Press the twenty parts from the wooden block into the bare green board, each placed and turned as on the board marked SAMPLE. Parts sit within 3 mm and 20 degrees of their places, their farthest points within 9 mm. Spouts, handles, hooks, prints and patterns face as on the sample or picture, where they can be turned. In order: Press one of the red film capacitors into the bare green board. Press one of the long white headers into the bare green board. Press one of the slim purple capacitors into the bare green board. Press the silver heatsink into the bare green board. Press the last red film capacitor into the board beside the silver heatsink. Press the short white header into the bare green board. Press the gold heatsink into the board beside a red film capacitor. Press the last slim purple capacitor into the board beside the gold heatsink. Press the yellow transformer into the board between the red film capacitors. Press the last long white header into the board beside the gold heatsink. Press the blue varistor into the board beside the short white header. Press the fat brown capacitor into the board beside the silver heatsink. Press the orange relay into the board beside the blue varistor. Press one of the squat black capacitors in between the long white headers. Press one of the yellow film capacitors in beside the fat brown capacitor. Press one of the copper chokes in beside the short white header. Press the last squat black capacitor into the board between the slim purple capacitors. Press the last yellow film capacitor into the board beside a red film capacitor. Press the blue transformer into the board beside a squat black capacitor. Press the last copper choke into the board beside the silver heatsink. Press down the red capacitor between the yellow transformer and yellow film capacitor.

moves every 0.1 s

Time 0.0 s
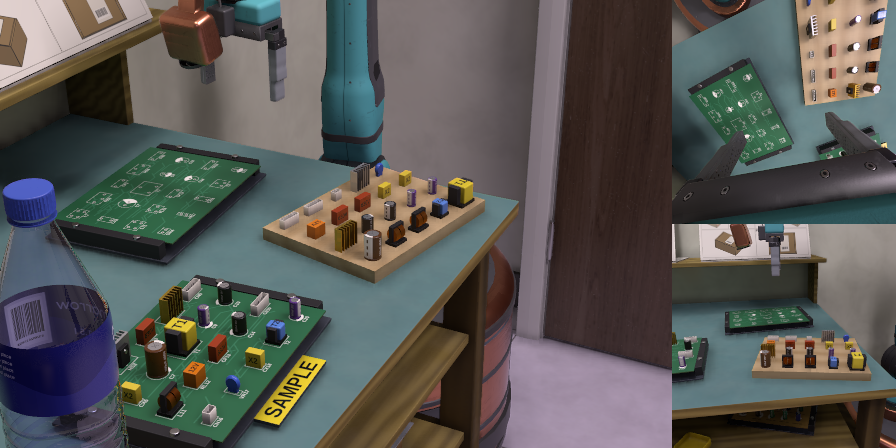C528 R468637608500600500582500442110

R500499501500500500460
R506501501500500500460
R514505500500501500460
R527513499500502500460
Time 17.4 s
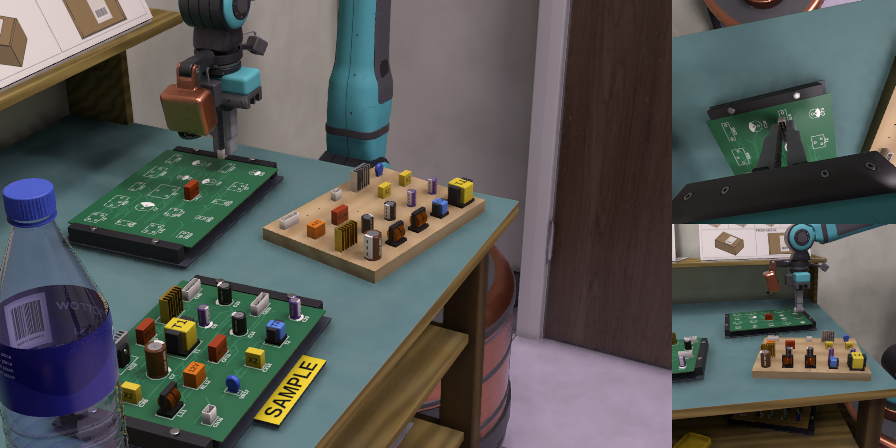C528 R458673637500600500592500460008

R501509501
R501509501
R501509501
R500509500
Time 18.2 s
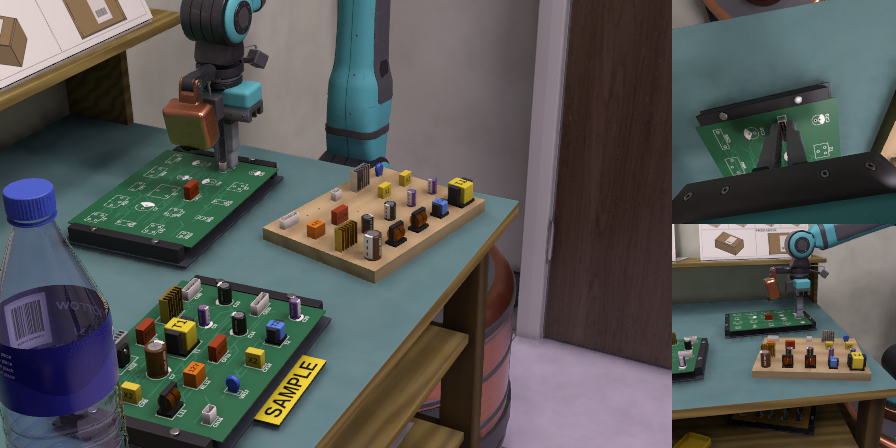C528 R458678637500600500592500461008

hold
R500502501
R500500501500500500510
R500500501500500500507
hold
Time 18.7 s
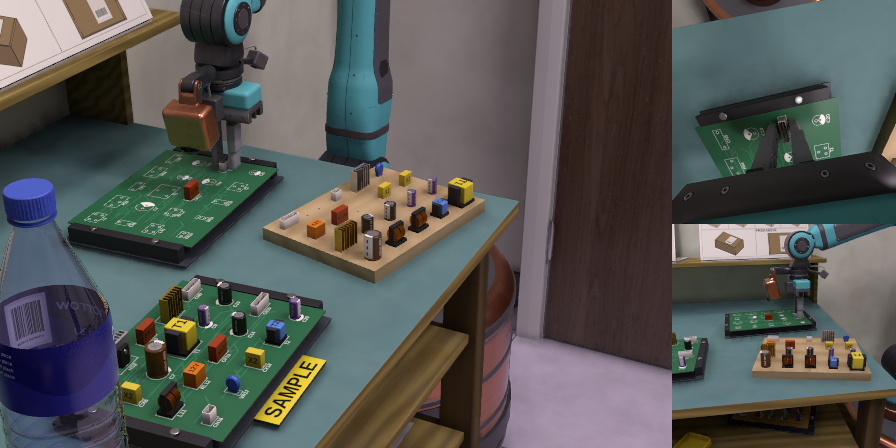C528 R458678637500600500592500461015

R501498501
R501497500
R501493500
R501488500
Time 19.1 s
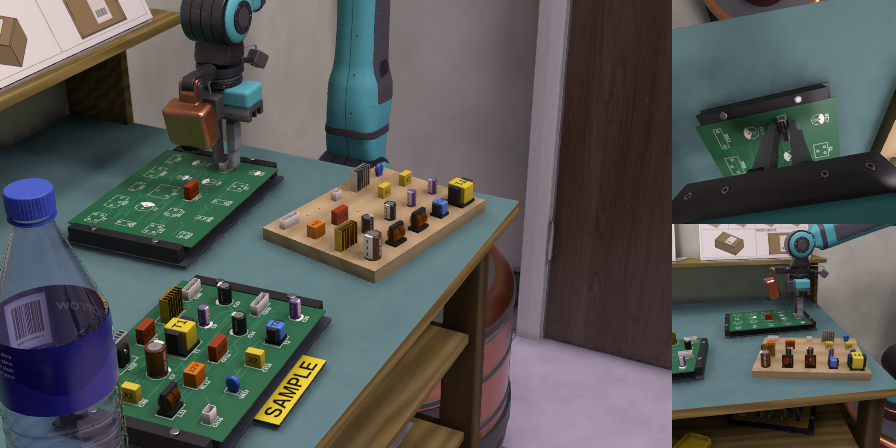C528 R458677636500600500592500461015

R500486501
R500486501
hold
hold
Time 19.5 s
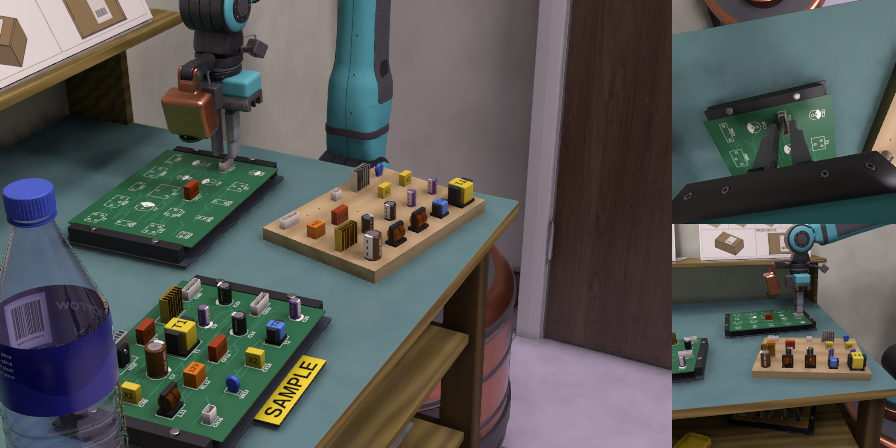C528 R458674636500600500592500461015

hold
R501499500500500500485
hold
hold
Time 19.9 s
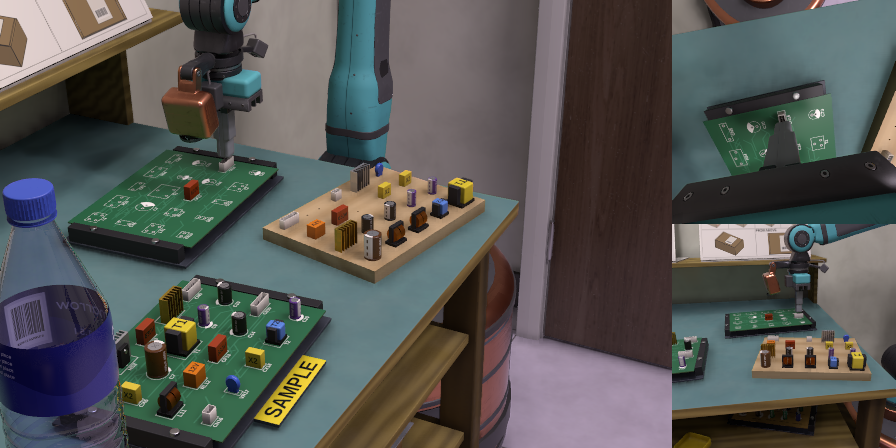C528 R458674636500600500592500461000

R500499501
hold
R500501501
R501504501
R501507501
R500508501
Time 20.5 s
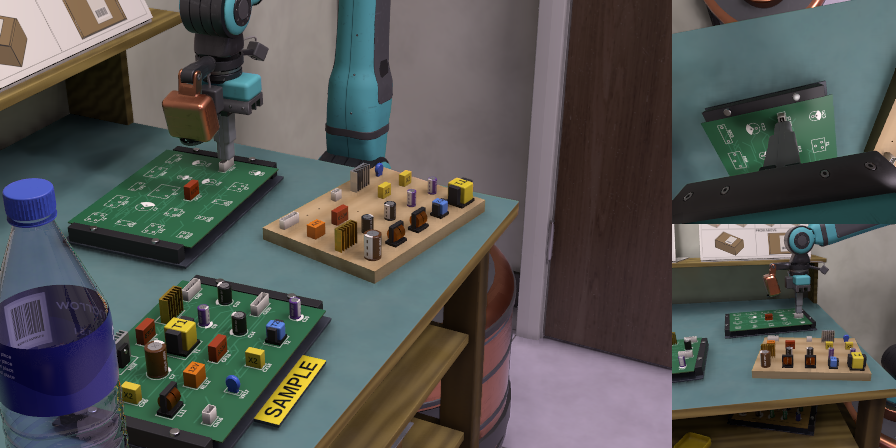C528 R458675636500600500592500461000

R500506501
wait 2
R500511501
R500517501
R500519501
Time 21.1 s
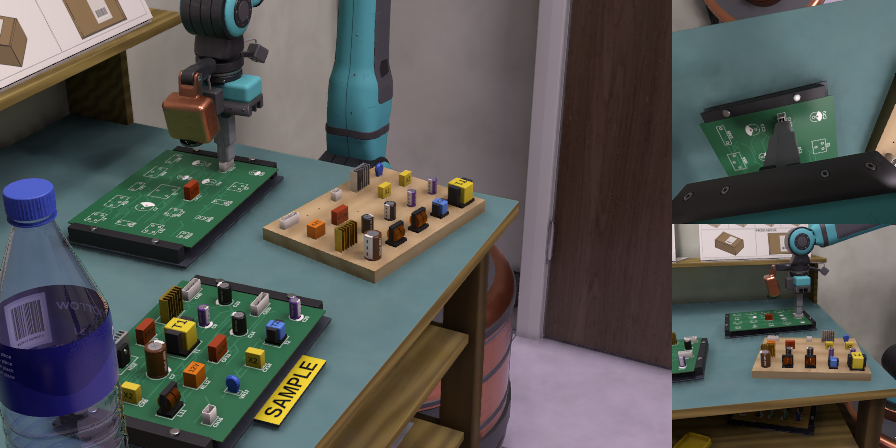C528 R458676636500600500592500461000

hold
hold
hold
R500508501
R500498501
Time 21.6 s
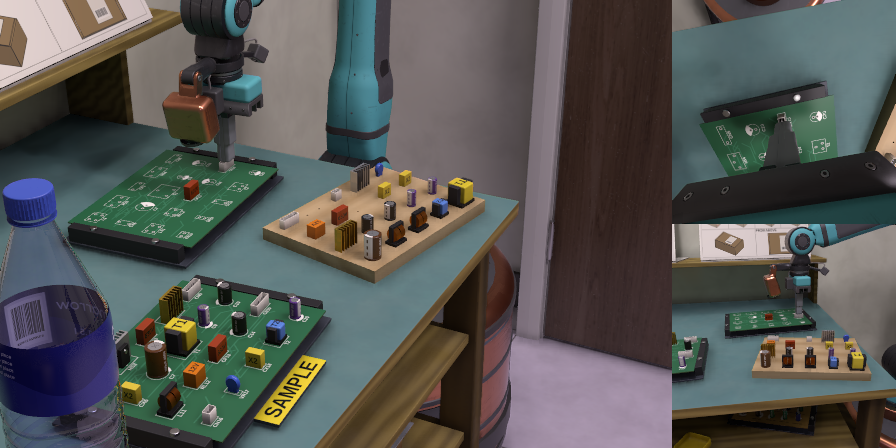C528 R458676636500600499592500461000

R500493501
R502489500500499500500
R510489498500495500500
R521492496500491500500
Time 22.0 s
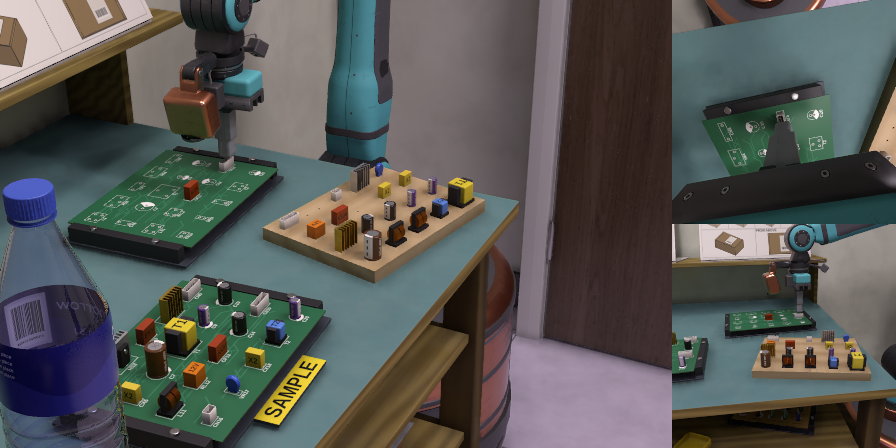C528 R458673636500600500593500462000

R536495492500486500500
R549496488500482500519
R561495485500480500500
R567495483500479500500
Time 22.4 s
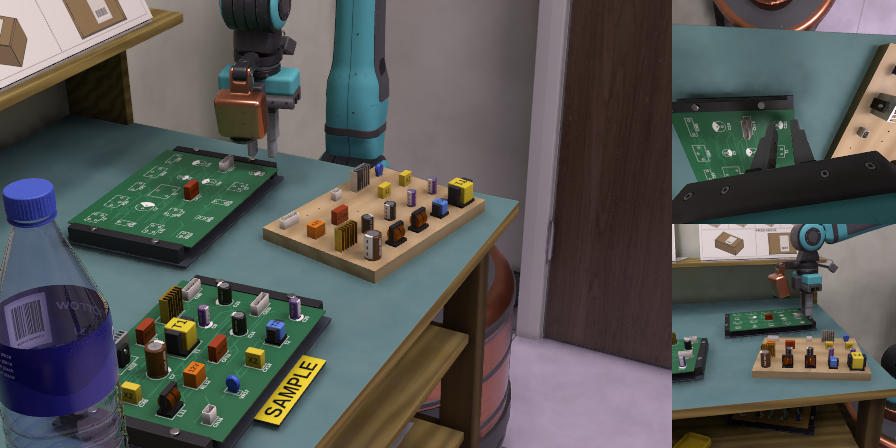C528 R475672632500600501598500482019

R571495482499479500500
R572495481499479499500
R573496481499480499500
R573497481500480499500
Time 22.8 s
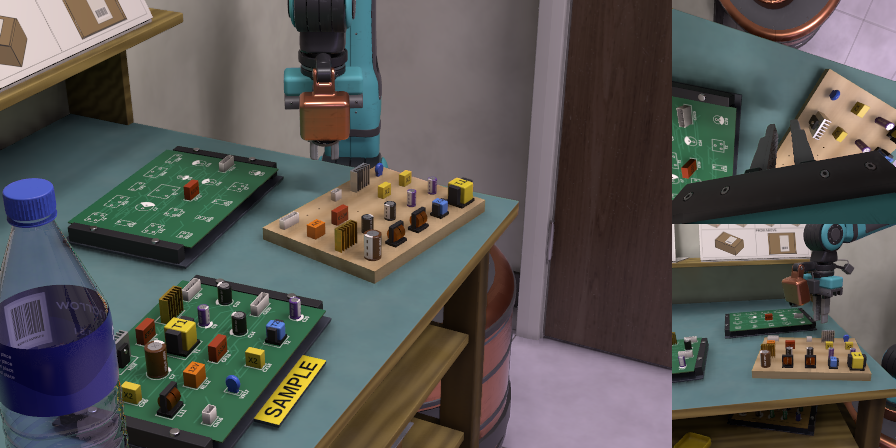C528 R498671626499600500600501505019

R573498481500480499500
R572499481500479499500
R569502482500479499500
R564505484500479499500
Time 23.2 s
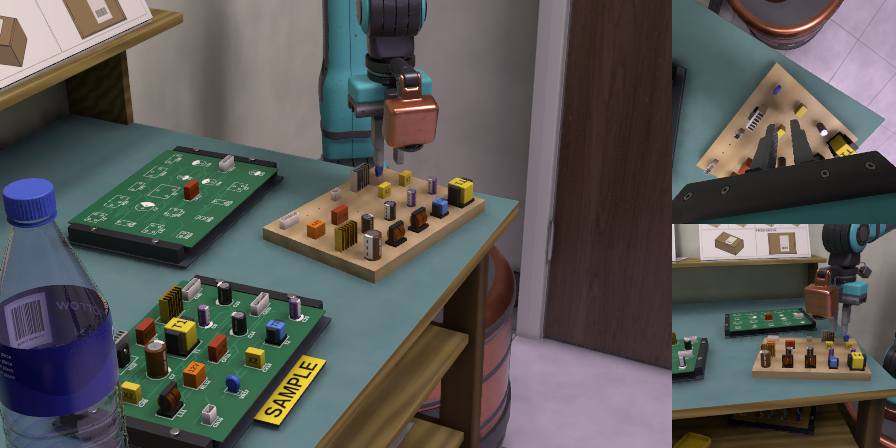C528 R521671621499600500596501529019

R553505487500480499500
R540505490500481499500
R524502495500486499500
hold
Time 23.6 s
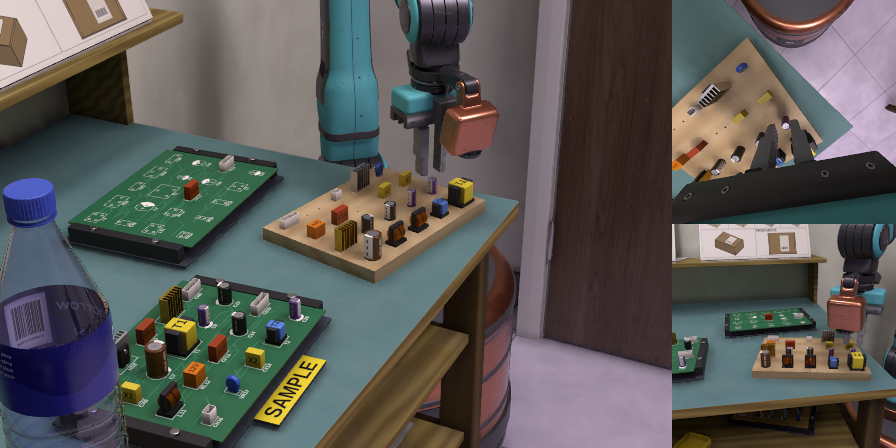C528 R534673618499600501588500547019

hold
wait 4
R499499501
hold
hold
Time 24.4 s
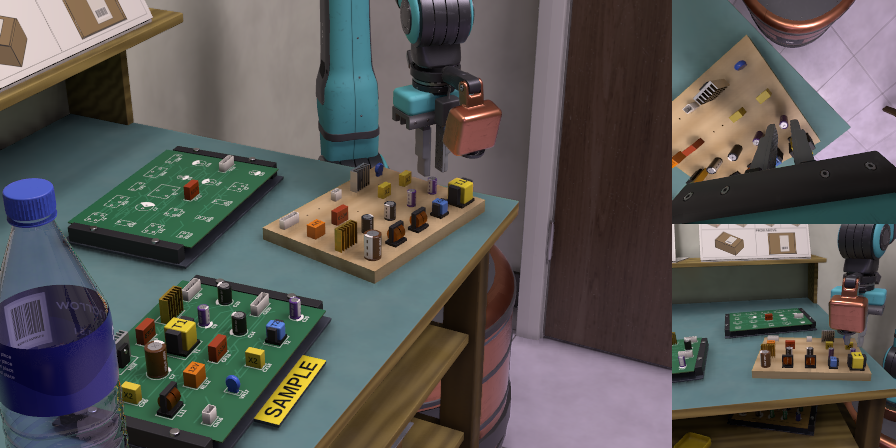C528 R534673618500600500588500548019

R500506501
R500513500
R500517500
R499516501
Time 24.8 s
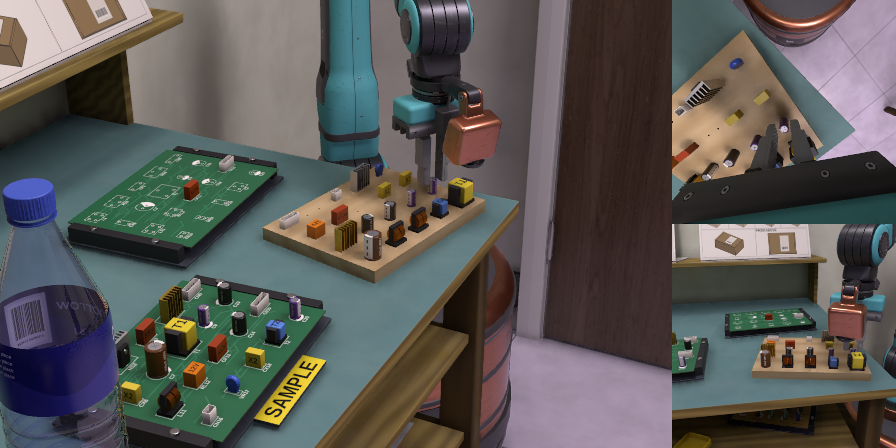C528 R534677617500600501588500548019

R499510501
R500505501
hold
hold
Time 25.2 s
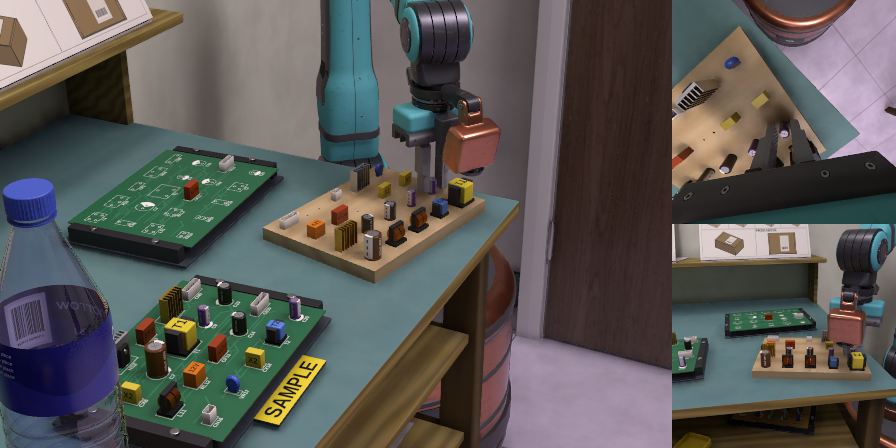C528 R534679617500600500588500548019

hold
R499499502499500500481
hold
hold
R500499501
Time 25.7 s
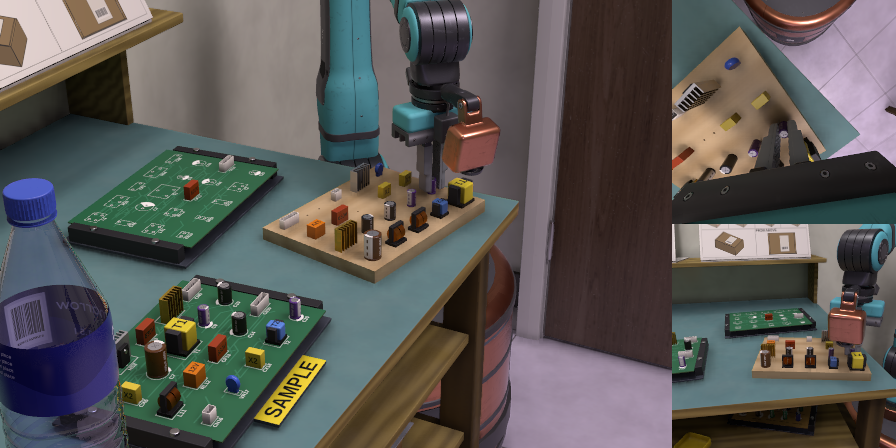C528 R534679617500600500588500548012

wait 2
R500495501
R500490501
R500483501
R499478502
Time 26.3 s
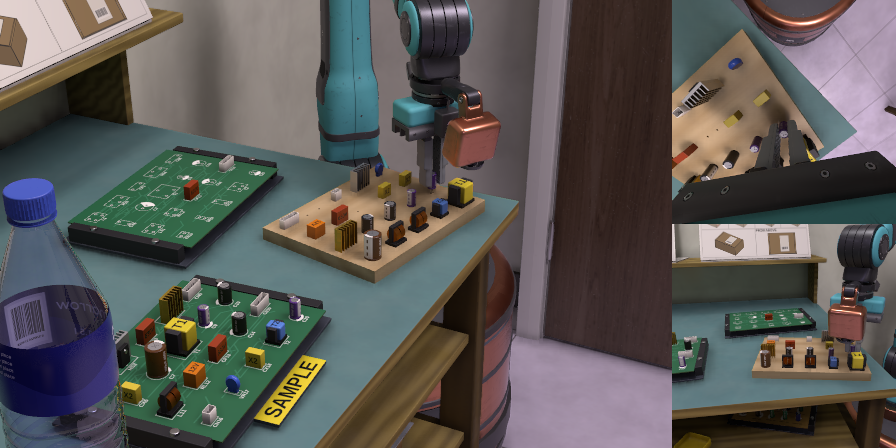C528 R534677617500600500588500548012

R493476503500495500500
R485476505500489500500
R471477508500482500500
R460478511500477500500
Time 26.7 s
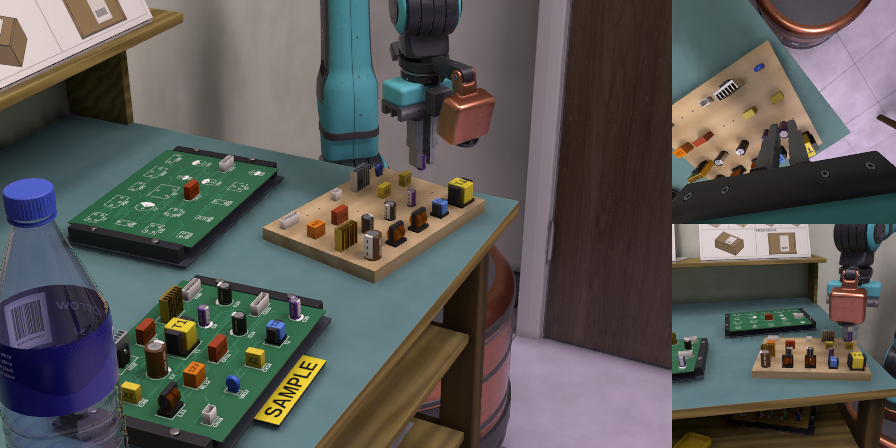C528 R529669619500600500581500559012

R449480514500475500500
R443482515500474500500
R438487516500474501500
R436492516500474501500
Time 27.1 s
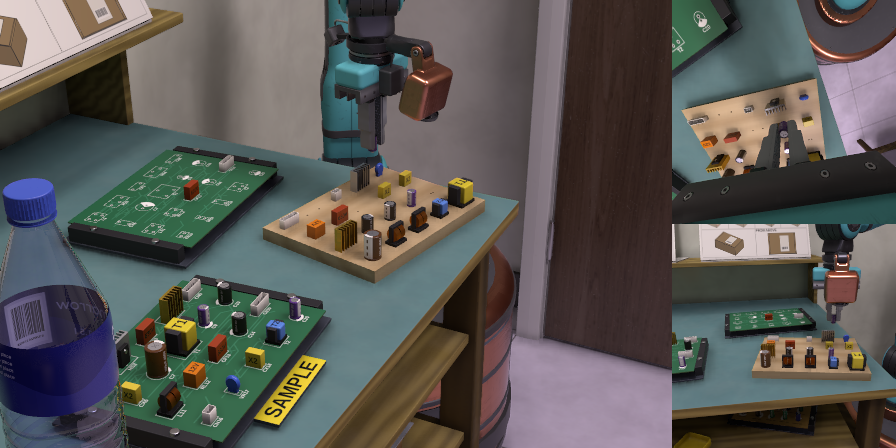C528 R510664623501600500560500580012

R436499517500475501500
R436504517500475501500
R436509517500475501500
R437512517500474501500
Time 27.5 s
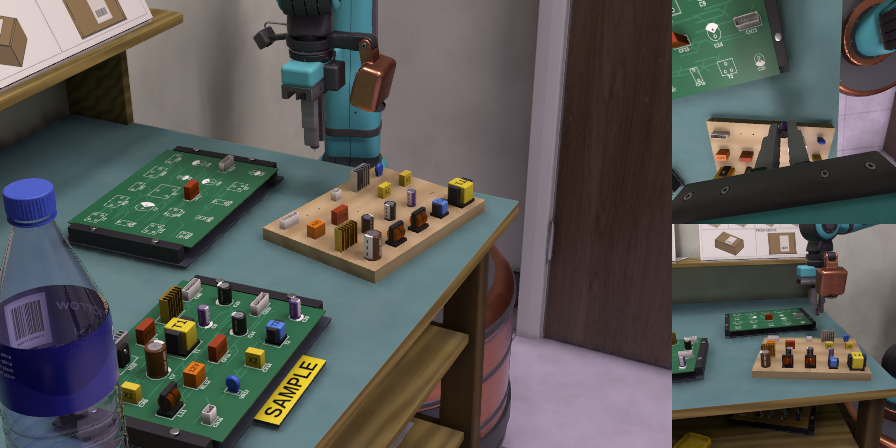C528 R489665627501600500535500594012

R440514516500474501500
R445514514500474501500
R455514511500474502500
R467512509500472502500
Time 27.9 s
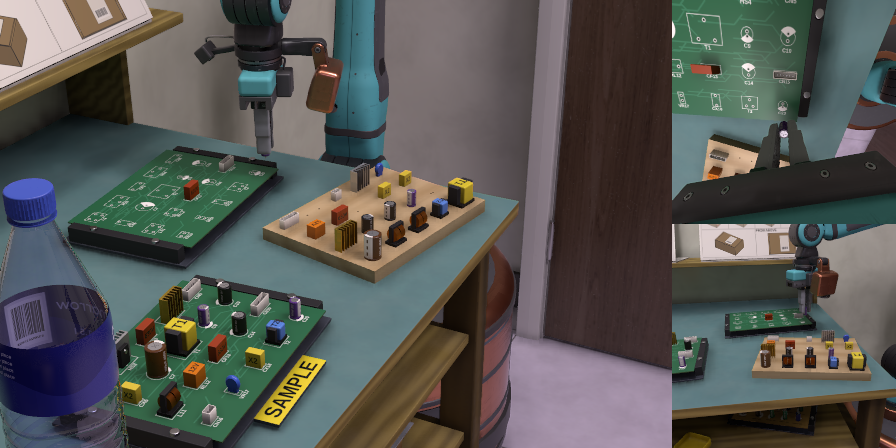C528 R473669631501600499510500600012

R481508506500461501500
R491504503500449501500
R497501501500439500500
R500500501500438501500
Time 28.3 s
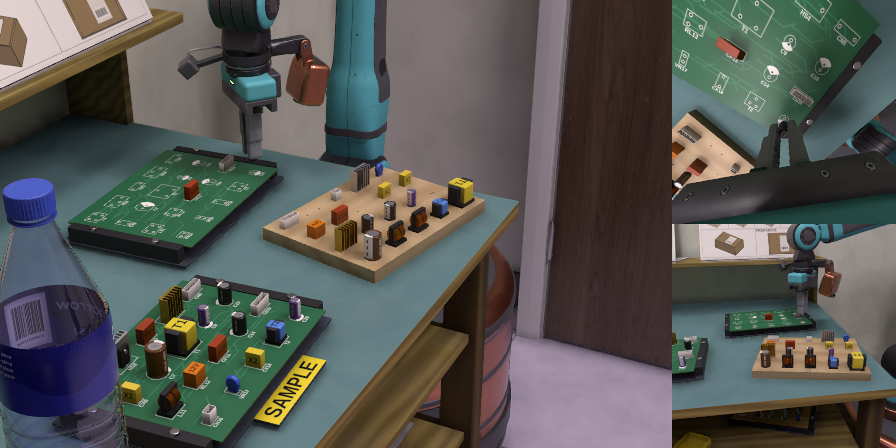C528 R468672632500600500452501588012

R500499501500454500500
hold
R500499500500491500500
hold
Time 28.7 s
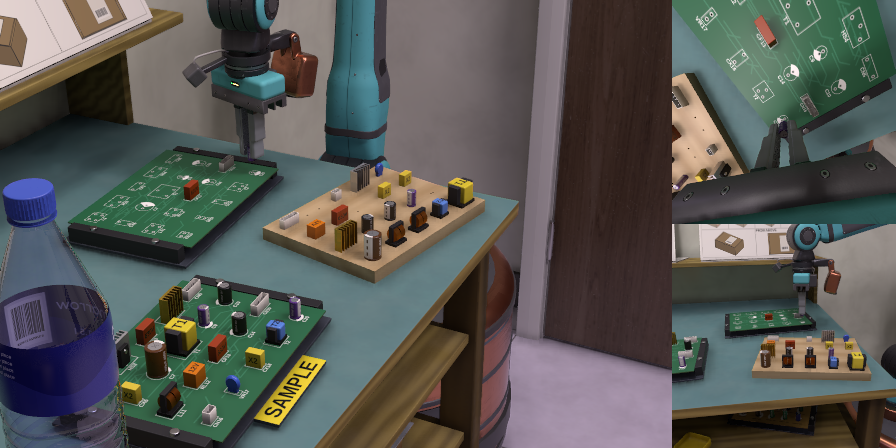C528 R468672632500600500427501569012

hold
R501499501
hold
hold
R501499501
hold
R501499501
R501499501
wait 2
R501502501
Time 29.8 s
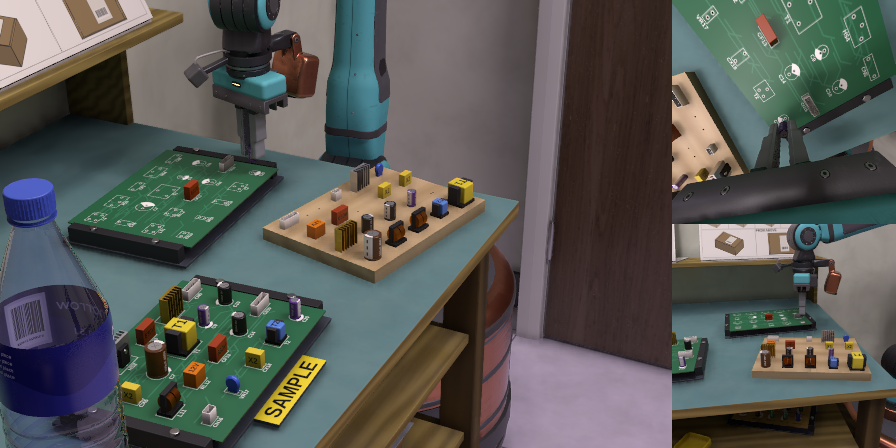C528 R469672632500600500427500568012

R501506501
R501509501
R501509501
R501509501
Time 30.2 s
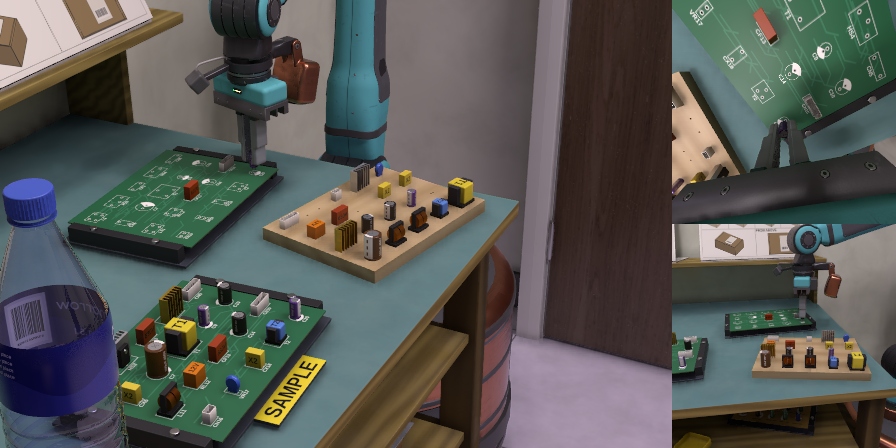C528 R469675632500600500427500568012

R501509501
R500508501
R500507501
hold
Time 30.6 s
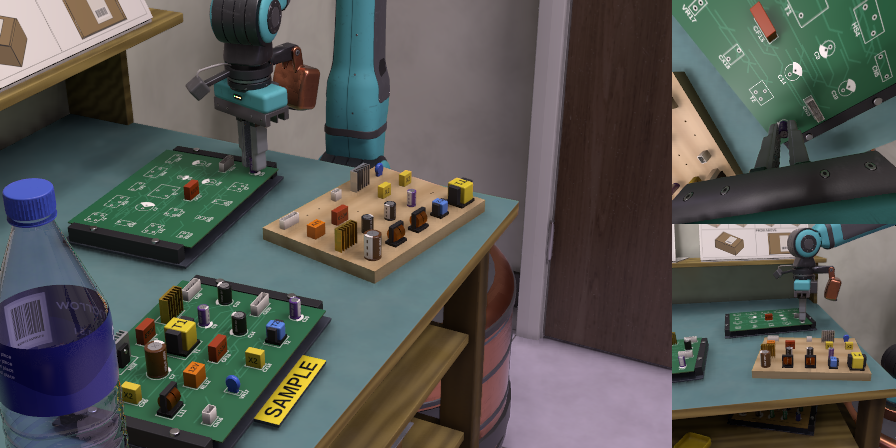C528 R469677632500600499427500568012

hold
hold
R501501501
R501499501501500500510
R501499501500500500507
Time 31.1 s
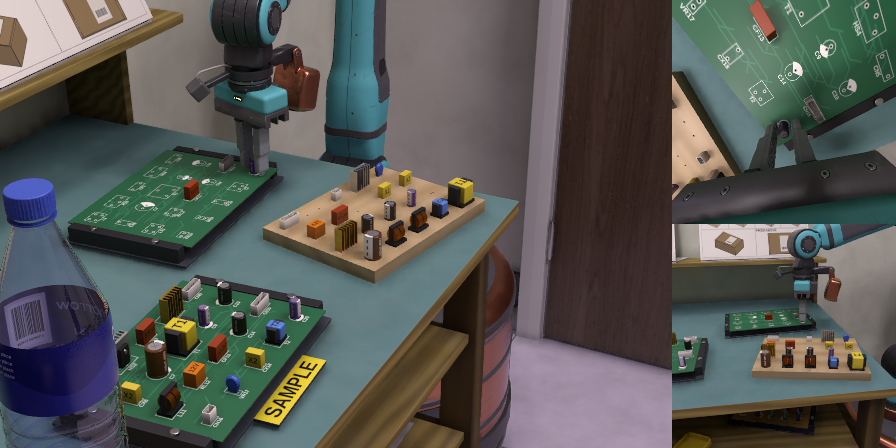C528 R469677632500600500427500568021

hold
hold
R500498501
R500494501
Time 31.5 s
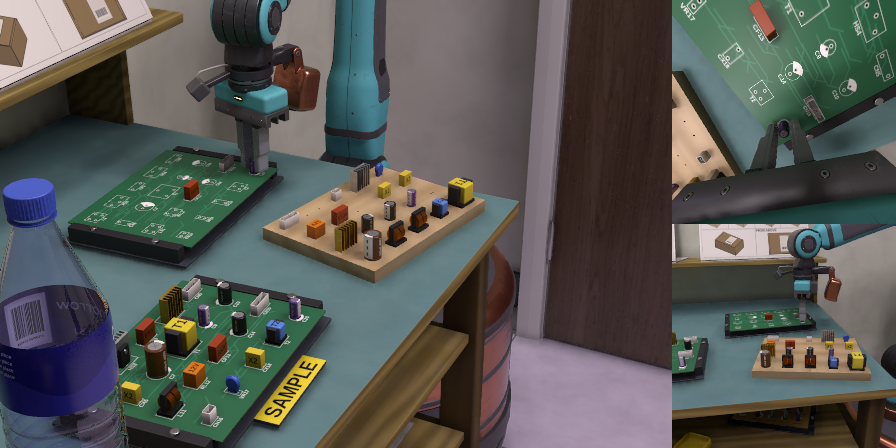C528 R469677632500600500427500568019

R500489501
R500482501
R502478500
R508479498500498500500
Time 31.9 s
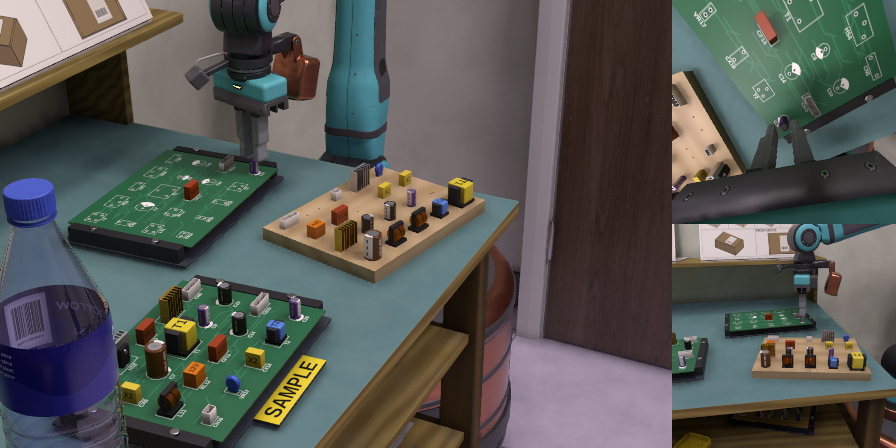C528 R469672632500600500427500568019

R518482496
R533486493500496500500
R547488489500496500503
R559492486500495500500
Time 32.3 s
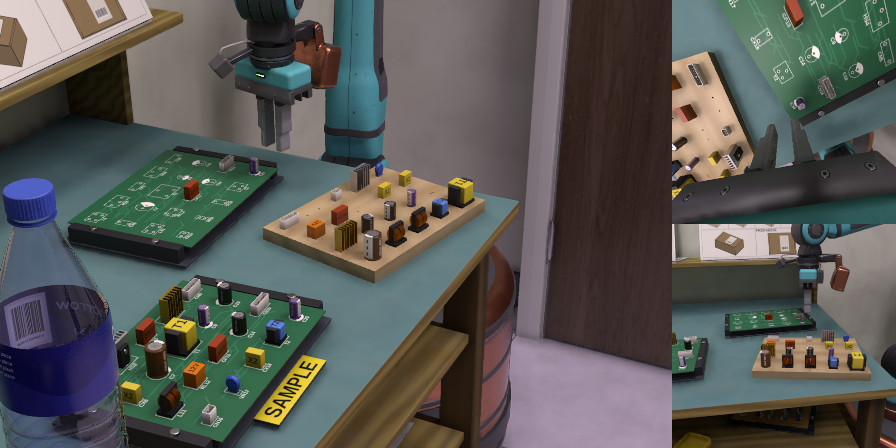C528 R480667629500600500424500565022

R565496484500495500500
R566501484500495500500
R562506485500495499500
R551509488500495499500
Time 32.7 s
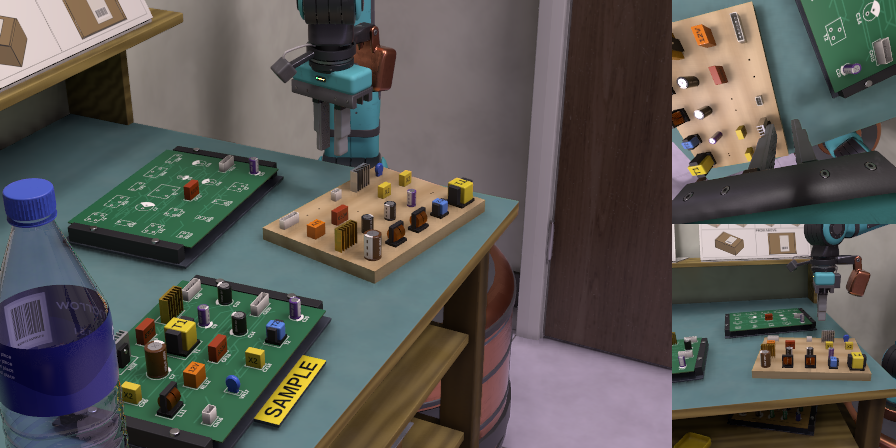C528 R498668625499600500421499561022

R537510491500495499500
R522508495
hold
hold
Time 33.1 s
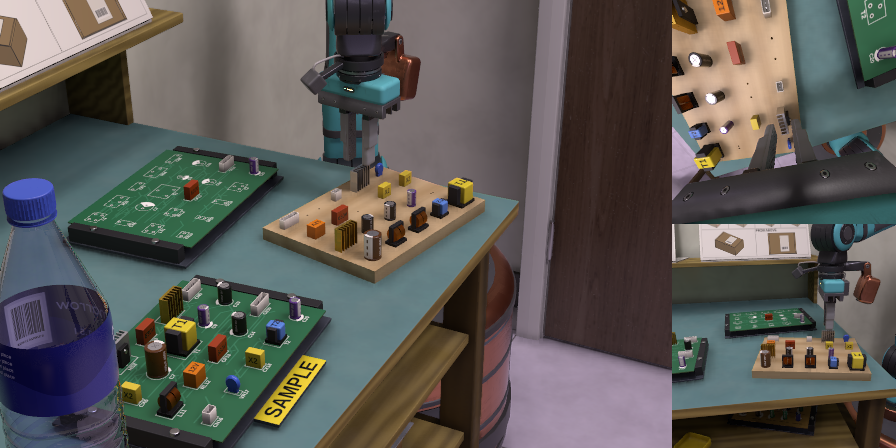C528 R508671623500600500418499558022

hold
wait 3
R499499501
hold
hold
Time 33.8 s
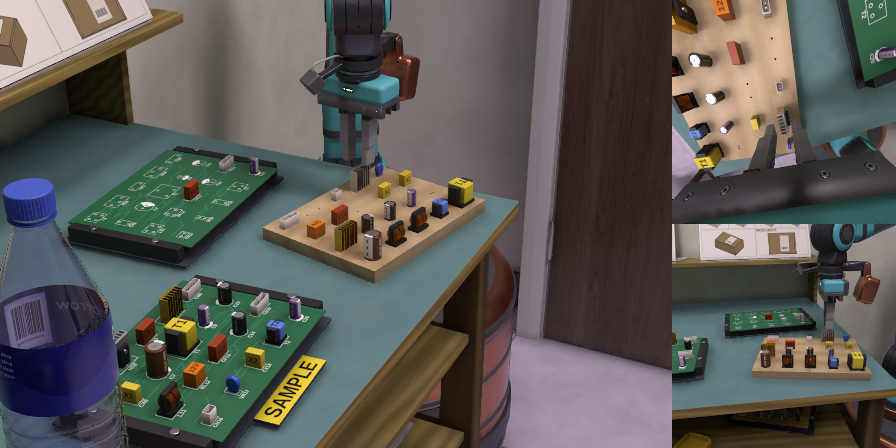C528 R508671623500600500418500558022

hold
R500509502
R500519502
R500526502
R500524501
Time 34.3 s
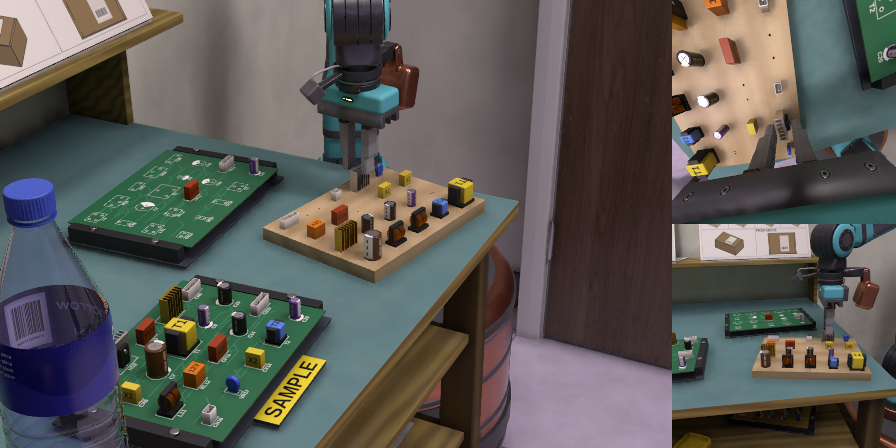C528 R508674623500600500418500558022

R500516501
hold
R500502501
hold
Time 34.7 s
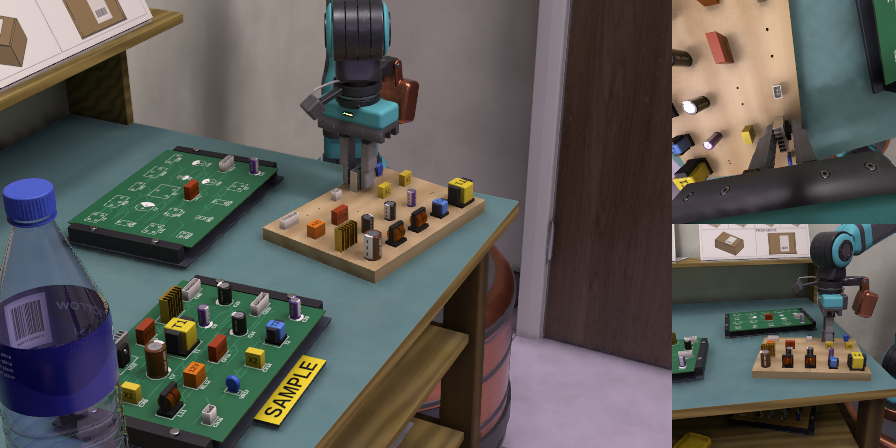C528 R507680623500600500418500558022

R500499501500501500478
hold
hold
hold
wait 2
